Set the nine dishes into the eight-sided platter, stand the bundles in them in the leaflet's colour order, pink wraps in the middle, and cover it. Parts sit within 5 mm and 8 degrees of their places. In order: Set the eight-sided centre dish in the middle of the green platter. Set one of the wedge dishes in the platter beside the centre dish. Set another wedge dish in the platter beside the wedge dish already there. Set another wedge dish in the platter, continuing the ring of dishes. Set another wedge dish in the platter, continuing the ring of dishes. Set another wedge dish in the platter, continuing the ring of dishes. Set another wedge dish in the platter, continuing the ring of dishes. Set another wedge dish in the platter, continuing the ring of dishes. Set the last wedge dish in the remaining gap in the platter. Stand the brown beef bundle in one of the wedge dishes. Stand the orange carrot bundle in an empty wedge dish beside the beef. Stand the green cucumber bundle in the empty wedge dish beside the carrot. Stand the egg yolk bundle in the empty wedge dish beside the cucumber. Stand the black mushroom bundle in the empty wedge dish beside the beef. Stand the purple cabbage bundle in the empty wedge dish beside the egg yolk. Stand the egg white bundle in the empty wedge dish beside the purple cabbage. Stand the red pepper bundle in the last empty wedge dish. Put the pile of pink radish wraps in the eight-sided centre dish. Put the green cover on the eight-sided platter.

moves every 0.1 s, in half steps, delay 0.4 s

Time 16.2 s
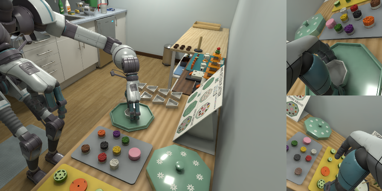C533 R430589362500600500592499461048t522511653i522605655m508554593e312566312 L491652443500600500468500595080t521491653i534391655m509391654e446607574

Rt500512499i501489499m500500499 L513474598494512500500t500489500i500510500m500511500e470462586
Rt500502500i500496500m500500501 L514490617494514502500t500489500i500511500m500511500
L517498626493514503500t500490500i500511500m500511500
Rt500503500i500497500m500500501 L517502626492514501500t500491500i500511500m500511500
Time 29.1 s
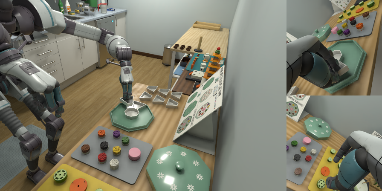C533 R430589362500600500592499461028t521525653i522591655m509554593e312566312 L483644467508598481471520594000t522452653i533433654m510436654e428600606

L500516500
hold
hold
hold
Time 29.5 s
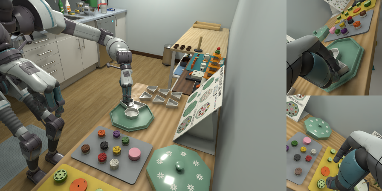C533 R430589362501600500592499461028t521525653i522591655m509554593e311566312 L483649467509598480473522594000t522452653i534433654m510436654e427601607

L500502500t500487496i499505498m498506497
L500504500t501500500i500501500m500501500
Lt500501500i500499500m500499500
hold
Lt500501499i500499499m500500499
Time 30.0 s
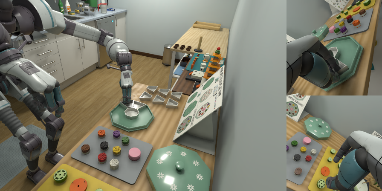C533 R430589362501600500592499461028t521525653i522591655m509554593e312566312 L483650467509598480473522594000t522453653i534433654m510435654e426602607

L500498500t500501500i500499500m500499500
L500480500t500505500i500495500m500495499
L505460502502502499500t500503500i500497500
L532456516507510502500t500506500i500494500m499491499
L565464531514518503500t499507501i500492501m499491501
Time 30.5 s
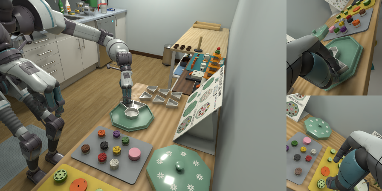C533 R430589362501600500592499461028t521525653i522591655m509554593e312566312 L483650467509598480473522594001t522454653i534432654m510433655e426602607

L593480542521526505500t499505501i500494501
L603494547524530506500i500496501
L596502545522528507500i500499500
L581508538519522506500
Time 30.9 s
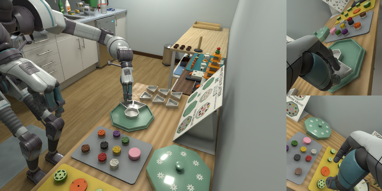C533 R430589362501600500592499461028t521525653i522591655m509554593e312566312 L485644469508598482475520595010t522458653i534428654m510428653e428600606

L552518525514514503500
L524526512509508501500e516500479
L508520504
L503508501502500499500
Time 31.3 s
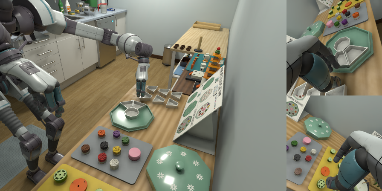C533 R430589362500600500592499461028t521525653i522591655m509554593e312566312 L504642479502600495494505600022t521464654i534421655m509421655e438598597

hold
hold
L500516500
L498532501500498500500t500496500i500501500m500502500
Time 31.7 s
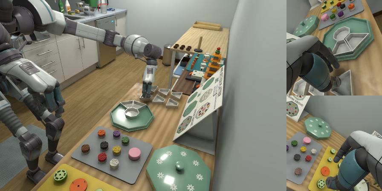C533 R430589362500600500592499461028t521525653i522591655m509554593e312567312 L511646482500600502502498600022t521464654i534421655m509421655e442598591

L499540503t500493500i500505500m500505500
L501534502m500505500
L500520500t500494500i500505500m500506500
Lt500494500i500505500m500506500
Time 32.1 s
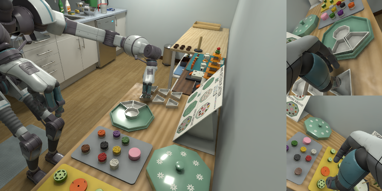C533 R430589362501600500592499461028t521525653i522591655m509554593e312567312 L511649483500600502501498600021t521463654i534421655m509421655e441599591

Lt500494500i500505500m500506500
Lt500494500i500505500m500506500
Lt500495500i500505500m500506500
Lt500497499i500502500m499502499
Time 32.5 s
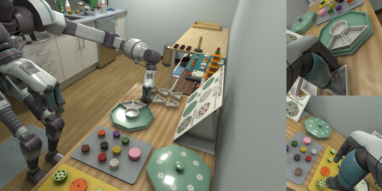C533 R430589362500600500592499461028t521525653i522591655m509554593e312567312 L511654483500600502500498600008t521456654i534427655m509427655e440601591

L500502500t501487496i499505498m499506497
Lt503476491i497509496m498510494
Lt504469486i497513494m498514492
Lt504470487
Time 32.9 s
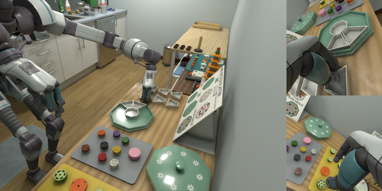C533 R430589362501600500592499461028t521525653i522591655m509554593e312567312 L511654483500600502500498600000t521452655i534431655m510432656e440601591

L500496500i497514494m499515492
L500480500
L499458498
L489442489
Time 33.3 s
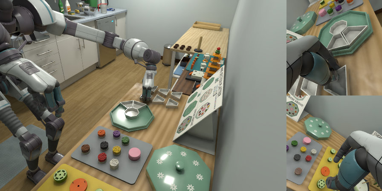C533 R430589362500600500592499461028t521525653i522591655m509554593e312567312 L511654483500600502500498600000t521450653i534432654m508432655e440601591

L476438475e509476501
L452452452500502500500
L434472431500504500500
L420492417
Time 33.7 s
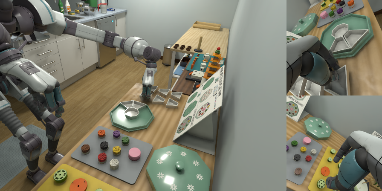C533 R430589362500600500592499461028t521525653i522591655m509554593e312567312 L511649483500600502500498600000t521450653i533432654m509432655e441600591

L416496412500504500500
L414498413e515514465
L417498416498504501500e517514459
L424502424498504501500e514518458
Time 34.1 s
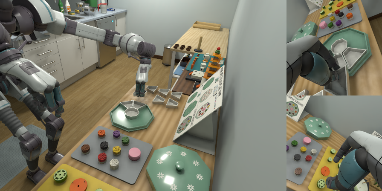C533 R430589362500600500592499461028t521525653i522591655m509554593e312566312 L497640469500600502502498600000t521450653i533432654m509432655e443598588

L435508435499504503500
L459516458
L477522479500502500500
L491518493
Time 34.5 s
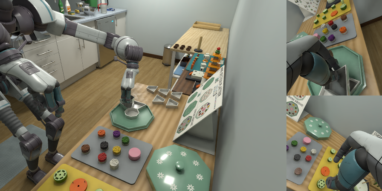C533 R430589362500600500592499461028t521525653i522591655m509554593e312566312 L482640453500600502505498600000t521450653i533432654m509432655e445601582

hold
L500500500
hold
L500500500t503471488m499514493
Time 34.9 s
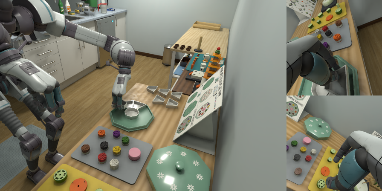C533 R430589362500600500592499461028t521525653i522591655m509554593e312566312 L474644445500600502506498600000t521450653i533432654m509432655e447605576

L500510500500502500500
L500520500500504500500
L500526500500504500500
L500524500
L500524500
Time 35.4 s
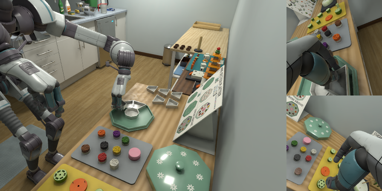C533 R430589362501600500592499461028t521525653i522591655m509554593e312566312 L474644444500600502506498600000t521450653i533432654m509432655e447605576

L500522500
L500514500
hold
hold
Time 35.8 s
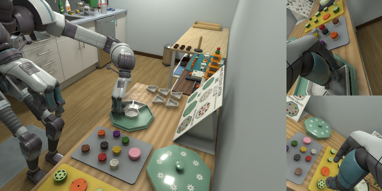C533 R430589362500600500592499461028t521525653i522591655m509554593e312566312 L474649444500600502509498600000t521450653i533432654m510432655e445608575

L500502500t502478492i498510496m498511495
Lt500492498i500504499m499504499
Lt500501500i500499500m500499500
hold
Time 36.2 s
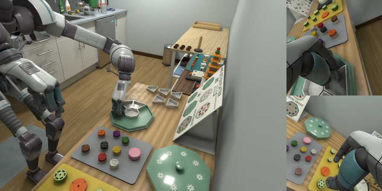C533 R430589362501600500592499461028t521525653i522591655m509554593e312566312 L474652444500600502509498600000t521450653i533432654m510432655e445608575

Lt500500499
L500498500t500498500i500501500m500501500
L501476502t500500499i500499500m500499500
L506454504t500504499i500495499m500495499
L534448517t500510499i500489500m500491499
L566458535500498500500t500513499i500488500m499490499e511468511
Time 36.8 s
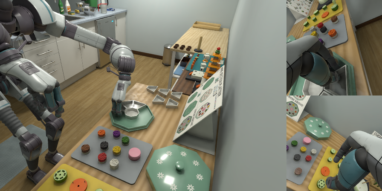C533 R430589362501600500592499461028t521525653i522591655m509554593e312566312 L474652444500600502509498600001t521452654i533430655m510431655e445609575

L596476550500496500500t500508500i500493500m499494500e509470512
L611492557500496500500i500499500e505478509
L618502558501496502500i500502500e505484502
L618500558500496500500
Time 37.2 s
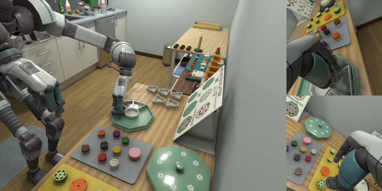C533 R430589362501600500592499461028t521525653i522591655m509554593e312566312 L476644446501600502509498600009t521456653i533425654m510426654e446605576

L616500559502494499500i500502500
L614502560t500499500
L606504554501496497500
L590510545499496498500
